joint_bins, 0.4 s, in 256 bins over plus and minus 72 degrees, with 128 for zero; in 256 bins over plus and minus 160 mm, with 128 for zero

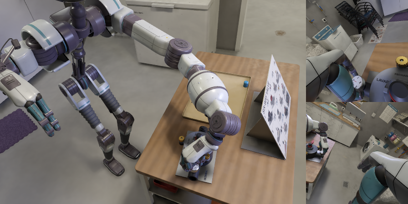R joints 104 94 -43 126 -88 88 -146, 496 -455 1293, 0 0 -100, 100 0 0, 119, tips 21 -14 152, 30 130 154, 6 130 155. L joints 100 4 -77 41 109 -80 -82, 837 -128 900, -1 -1 -100, 42 91 -1, 23, tips 21 -28 153, 22 -87 155, 9 -56 78. Torso joints 464. Base. Camera 1124 -569 1795, -52 49 -69, 76 64 -12

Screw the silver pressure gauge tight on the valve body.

128 128 128 128 128 128 128 255 128 128 128 128 128 128 128 128 128 126 138 128 147 122 146 159 56 127 135 129 127 122 129 128 128 128 128 128 128 128
